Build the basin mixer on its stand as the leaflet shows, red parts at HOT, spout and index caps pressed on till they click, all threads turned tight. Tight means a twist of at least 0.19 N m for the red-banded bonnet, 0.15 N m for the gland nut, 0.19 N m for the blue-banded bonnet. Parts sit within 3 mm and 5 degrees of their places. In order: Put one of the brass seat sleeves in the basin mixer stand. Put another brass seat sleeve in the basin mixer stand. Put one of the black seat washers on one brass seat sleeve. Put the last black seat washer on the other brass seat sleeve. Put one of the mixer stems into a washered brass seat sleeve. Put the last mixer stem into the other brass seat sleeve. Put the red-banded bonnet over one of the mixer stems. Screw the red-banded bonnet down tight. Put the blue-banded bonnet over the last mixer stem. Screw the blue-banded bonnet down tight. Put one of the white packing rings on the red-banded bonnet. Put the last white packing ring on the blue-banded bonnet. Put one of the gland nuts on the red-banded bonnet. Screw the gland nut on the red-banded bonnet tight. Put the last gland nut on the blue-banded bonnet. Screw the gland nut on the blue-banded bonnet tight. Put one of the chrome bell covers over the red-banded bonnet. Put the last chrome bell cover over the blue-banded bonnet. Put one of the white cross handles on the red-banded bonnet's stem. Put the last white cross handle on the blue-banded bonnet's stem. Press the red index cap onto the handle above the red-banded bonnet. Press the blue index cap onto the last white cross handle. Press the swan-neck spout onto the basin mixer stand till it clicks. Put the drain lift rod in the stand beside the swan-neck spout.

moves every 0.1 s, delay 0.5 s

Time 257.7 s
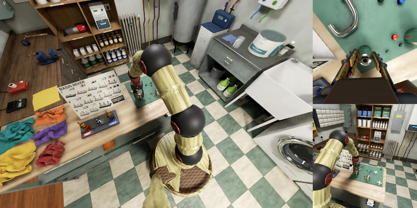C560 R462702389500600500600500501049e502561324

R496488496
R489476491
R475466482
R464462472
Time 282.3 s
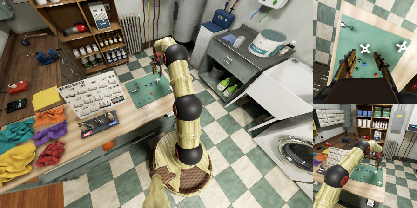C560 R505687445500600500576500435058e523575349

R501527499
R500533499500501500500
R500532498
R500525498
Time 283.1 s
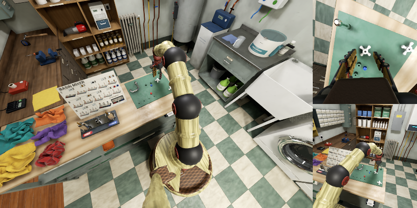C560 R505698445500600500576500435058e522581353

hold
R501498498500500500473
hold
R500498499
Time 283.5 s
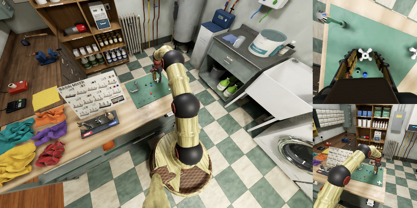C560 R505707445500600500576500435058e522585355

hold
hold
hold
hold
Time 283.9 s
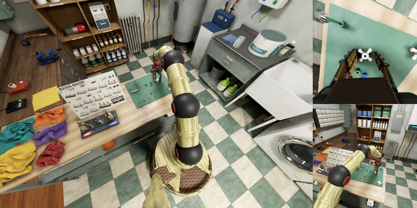C560 R505707445500600500576500435058e522585355

hold
hold
hold
hold
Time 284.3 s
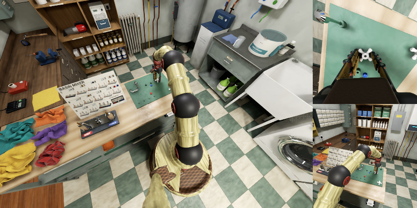C560 R505707445500600500576500435040e522586355

R501498499500500500490
hold
hold
hold
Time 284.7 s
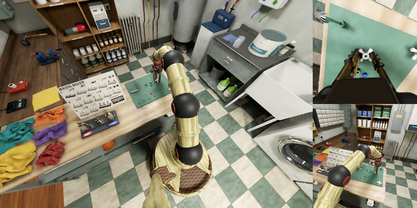C560 R505707445500600500576500435039e522586355

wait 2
R495489494500499500500
R488480488
R475472477501498500500
R464472466500497500500
R457473460500497500500
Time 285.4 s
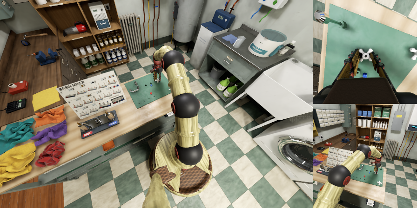C560 R505707445500600500576500435039e522586355

R455476459499497500500
R455479459498496500500
R455481459499496500500
R455482459499497501500
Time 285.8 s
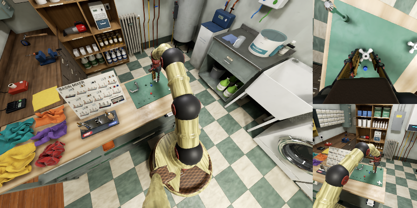C560 R499701440500600501577501436039e519579349

R455482458499497501500
R455483458499496500500
R455484458499496500500
R455485458499497501500
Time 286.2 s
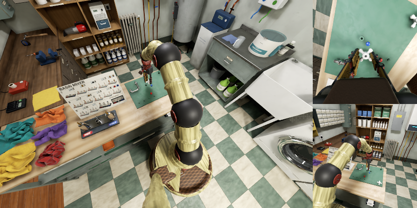C560 R480691423500600501580500440039e511567338

R455486458499497501500
R455487458499496500500
R454487458499496500500
R454487458499497501500
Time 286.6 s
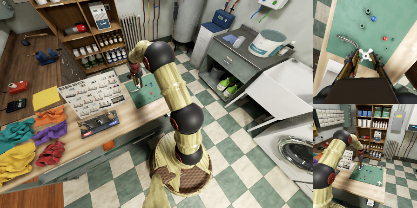C560 R459684405500600501583501445039e504560326

R454487458500497501500
R454488458500497501500
R455489458499496501500
R455490458499496501500
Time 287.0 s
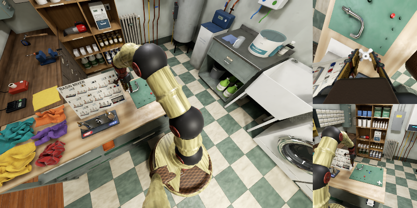C560 R439678387500600501586500449039e496556316

R454490458500497501500
R454491458500497500500
R454491458499496501500
R454492458499496501500
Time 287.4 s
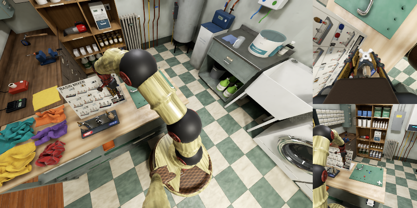C560 R419673369500600501588500453039e489555307

R454493458500497501500
R454494457500497501500
R455496457499496501500
R457497460499496501500
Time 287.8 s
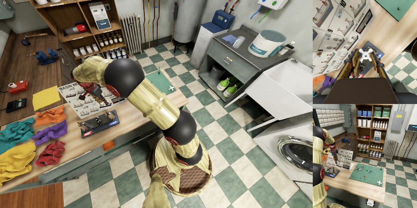C560 R398670351500600501591500458039e479556300

R461499464500497501500
R472500473
R484500483500499501500
R494498493
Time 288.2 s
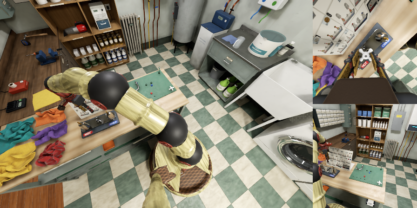C560 R377667333500600501593500463039e468562293

hold
hold
hold
hold
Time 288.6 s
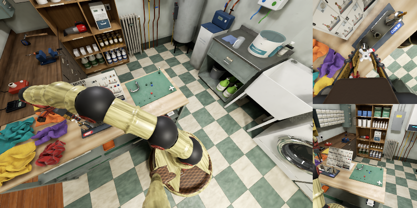C560 R361668318501600501595500467039e458570288

hold
hold
R503497500
hold
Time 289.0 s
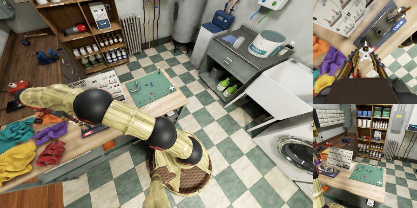C560 R358667316500600500595501468039e457571287

hold
R502498499
hold
R502503499
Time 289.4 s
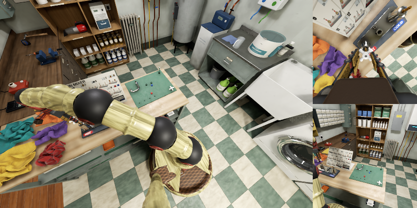C560 R358668316500600500595500468039e457571287

R502512499
R502516499
R501512499
R501507499
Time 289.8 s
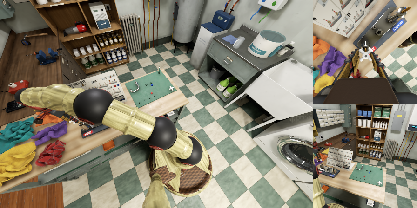C560 R359667316500600500595500468039e457571287

R502505499
R503503499
hold
hold
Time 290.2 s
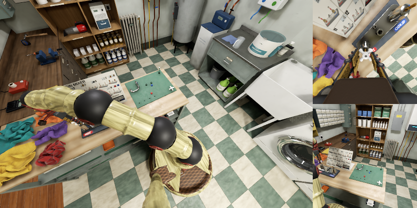C560 R359673316500600500595500468039e456573288

hold
R501503499
R501508499
R502511500
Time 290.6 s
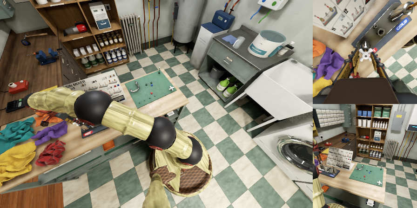C560 R359676316500600500595500468039e456574288

R502509500
R502506499
R502503499
hold
hold
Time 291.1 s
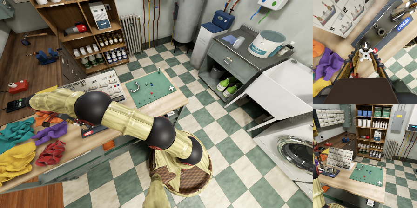C560 R358679316500600500595500468039e455575288

hold
R501499499500500500513
hold
hold
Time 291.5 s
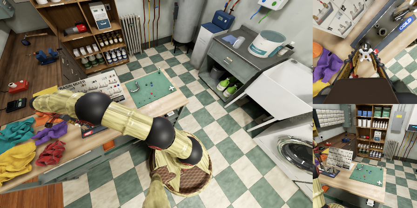C560 R359682316500600501595500468039e454576288

hold
hold
hold
hold
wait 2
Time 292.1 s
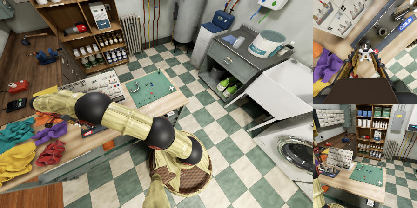C560 R359682316500600501595500468043e454576288

R502487500
R503476500
R507472502
R515476506
R530483516
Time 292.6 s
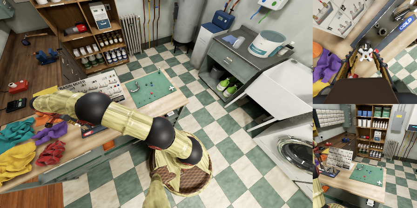C560 R359682316500600500595500468052e454576288

R544488524
R553493529
R556497530
R556500530
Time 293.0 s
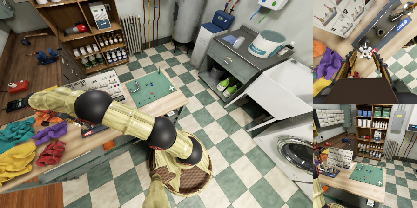C560 R360675316499600501595501468052e457572288

R555501529500500499506
R554503529
R555504530
R556504530
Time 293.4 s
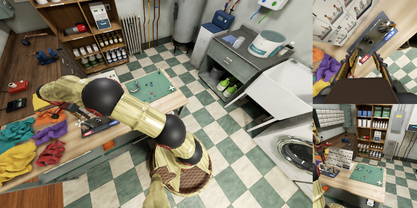C560 R376670326499600501595501468052e469561291

R556504530
R555504530
R555504530500500499500
R554505530
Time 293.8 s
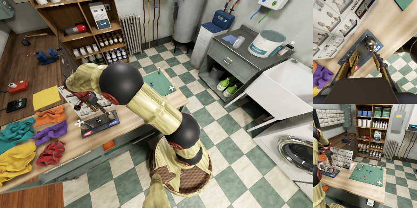C560 R403672341499600500595501468052e485552296

R555505530
R555506530
R555505530
R555505530
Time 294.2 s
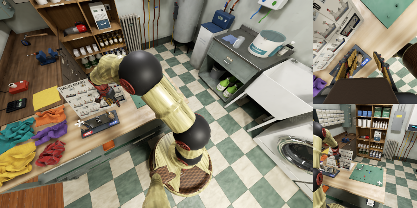C560 R423674352499600500595501468058e494548298

R555505530
R555505530
R555506530
R555506531
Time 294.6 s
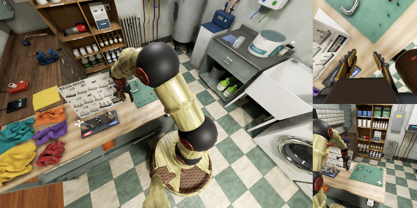C560 R447677365499600500595501468058e504546303

R555505531
R555504531
R555504530500500500500
R555504531
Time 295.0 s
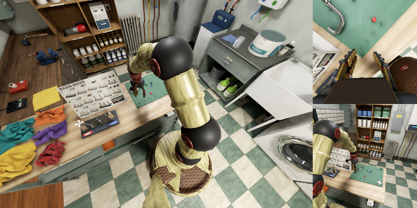C560 R470680378499600500595501468058e513546308

R555504531
R555504531
R555503530
R552502529
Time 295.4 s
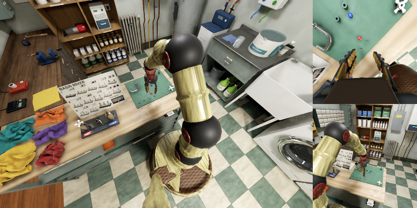C560 R494683392499600500595501468058e521548315

R546501526
R533499519
R520498512
R509498505
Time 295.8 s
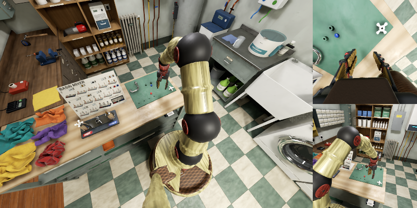C560 R518686405498600499595501468058e531552323

hold
hold
hold
hold
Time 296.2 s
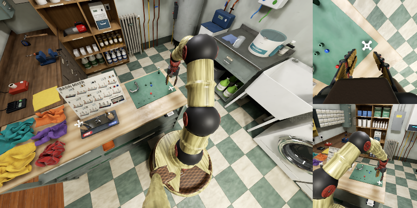C560 R537687415498600499595501468058e538556330

hold
R498499498
hold
R498498498
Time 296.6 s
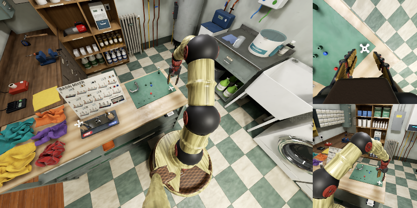C560 R539687417499600500595501468058e540557331

hold
hold
hold
R500506499
R499516499
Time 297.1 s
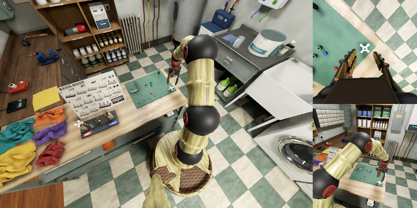C560 R539687417499600500595501468058e539557331

R499527499
R499532499
R500531498
R500525498
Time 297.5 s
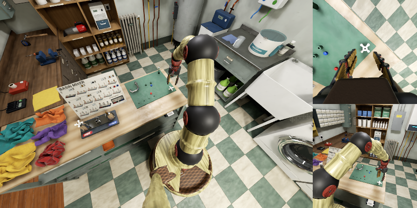C560 R539687417499600500595501468058e539557331

R500517498
R500509498
R499503499
hold
